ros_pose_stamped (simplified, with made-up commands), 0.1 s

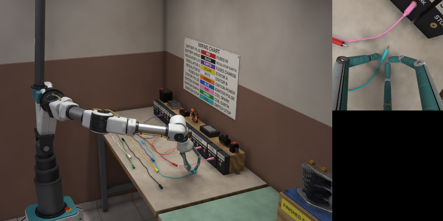R 621 -676 36, 35 5 -94, 12 -99 0, 16, tips 0 -27 199, 7 4 200, -8 5 199. Base. Camera -322 -2151 997, 44 83 -34, 88 -47 0
pose: {position: {x: 0.6210, y: -0.6755, z: 0.0355}, orientation: {x: -0.982, y: -0.059, z: -0.179, w: 0.013}}
gripper: {position: 0.0165}
thumb: {thumb_x: 0.0000, thumb_y: -0.0267, thumb_z: 0.1990}
index: {index_x: 0.0071, index_y: 0.0043, index_z: 0.1998}
middle: {middle_x: -0.0078, middle_y: 0.0045, middle_z: 0.1995}
base: {forward: 0.0000, left: 0.0000, turn_left: 0.000}

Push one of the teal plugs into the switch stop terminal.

pose: {position: {x: 0.6264, y: -0.6749, z: 0.0125}, orientation: {x: -0.978, y: -0.097, z: -0.183, w: 0.018}}
gripper: {position: 0.0167}
thumb: {thumb_x: 0.0000, thumb_y: -0.0266, thumb_z: 0.1990}
index: {index_x: 0.0071, index_y: 0.0044, index_z: 0.1998}
middle: {middle_x: -0.0079, middle_y: 0.0047, middle_z: 0.1995}
